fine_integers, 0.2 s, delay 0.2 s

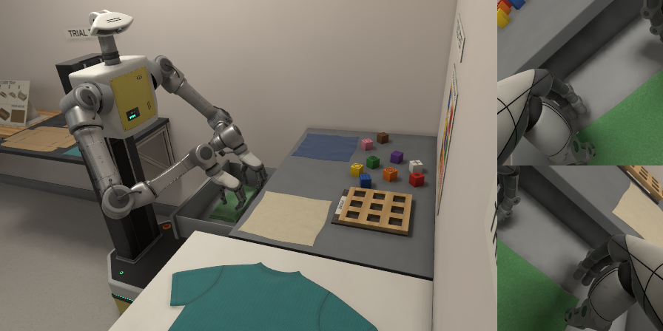R 558 -80 725, -11 -1 -99, 99 9 -11, 42, tips 14 22 134, 25 80 135, 7 80 135, -11 81 131. L 562 101 705, -12 1 -99, -99 8 12, 43, tips 14 -21 134, 25 -81 135, 6 -80 135, -11 -81 131. Base. Camera 1200 -1124 1528, -41 78 -47, 91 41 -11
55778,-8029,72491,-20655,-22638,1253,4214,1379,2159,13431,2484,8004,13537,679,7983,13509,-1100,8086,13123,56172,10087,70492,20701,-22552,-1320,4306,1375,-2120,13405,2450,-8060,13548,627,-8033,13511,-1121,-8097,13147,0,0,0

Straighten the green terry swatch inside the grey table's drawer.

56005,-8055,68679,-20620,-22617,1275,4226,1344,2155,13428,2477,7956,13550,676,7966,13525,-1086,8027,13127,56137,10095,68265,20704,-22553,-1272,4304,1338,-2103,13402,2447,-8066,13546,623,-8039,13508,-1116,-8025,13142,2,-2,-3
